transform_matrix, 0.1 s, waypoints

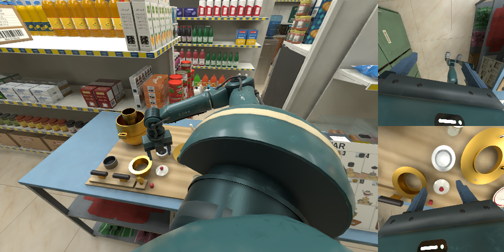R 376 -394 898, 7 -7 -100, -66 -75 0, 72. L 452 369 1133, 0 0 -100, 0 -100 0, 110. Base. Head -63 38. Camera 68 -77 1389, 36 -70 -62, -89 -46 0
right matrix: 0.751 -0.657 0.068 0.376 -0.654 -0.754 -0.065 -0.394 0.094 0.004 -0.996 0.898; gripper: 0.072
left matrix: 1.000 0.001 0.001 0.452 0.001 -1.000 0.001 0.369 0.001 -0.001 -1.000 1.133; gripper: 0.110
base: 0.000 0.000 0.000
head: -1.098 0.663

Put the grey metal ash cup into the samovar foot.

right matrix: 0.788 -0.609 0.088 0.436 -0.605 -0.793 -0.072 -0.367 0.114 0.003 -0.994 0.900
left matrix: 1.000 0.001 0.000 0.452 0.001 -1.000 0.000 0.370 0.000 0.000 -1.000 1.133
base: 0.000 0.000 -0.001
head: -1.096 0.663
